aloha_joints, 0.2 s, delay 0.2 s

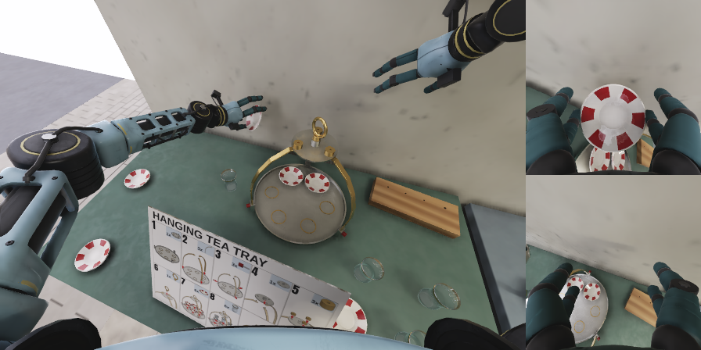R joints 135 66 -118 103 87 -67 126, 581 -332 409, 64 0 -77, 0 -100 0, 108, tips 19 -62 131, 19 62 131, -19 59 131, -19 -59 131. L joints 85 23 -107 58 -24 10 -95, 734 41 214, 66 -63 -40, -12 -62 78, 108, tips 18 62 131, 19 -62 131, -19 -53 133, -19 53 134. Torso joints 682. Base. Head 0 52. Camera 130 -1 634, 61 0 -79, 0 -100 0
[1.477, 0.410, -1.861, 1.010, -0.427, 0.180, -1.664, 0.97, 0.018, 0.062, 0.131, 0.019, -0.062, 0.131, -0.019, -0.053, 0.133, -0.019, 0.053, 0.134, 2.359, 1.154, -2.051, 1.791, 1.520, -1.172, 2.207, 0.97, 0.019, -0.062, 0.131, 0.019, 0.062, 0.131, -0.019, 0.059, 0.131, -0.019, -0.059, 0.131, 0.682, 0.000, 0.000, 0.000, -0.001, 0.909]

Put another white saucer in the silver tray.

[1.487, 0.330, -1.848, 0.961, -0.653, 0.527, -2.026, 0.97, 0.018, 0.062, 0.131, 0.019, -0.062, 0.131, -0.019, -0.037, 0.135, -0.019, 0.037, 0.135, 2.359, 1.154, -2.051, 1.791, 1.520, -1.172, 2.207, 0.97, 0.019, -0.062, 0.131, 0.019, 0.062, 0.131, -0.019, 0.060, 0.132, -0.019, -0.059, 0.131, 0.682, 0.000, 0.000, 0.000, -0.001, 0.909]
